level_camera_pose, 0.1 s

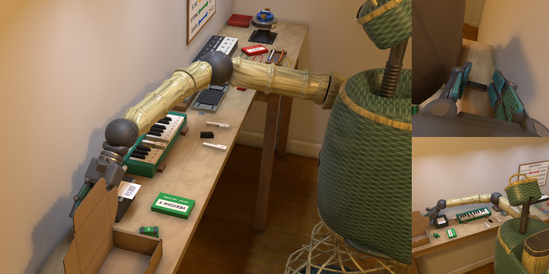R -277 886 982, -32 64 -70, -91 -1 41, 46. Camera 973, 2 54 84, 100 -3 0
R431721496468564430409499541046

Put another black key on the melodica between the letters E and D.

R434714503466565432410499544038
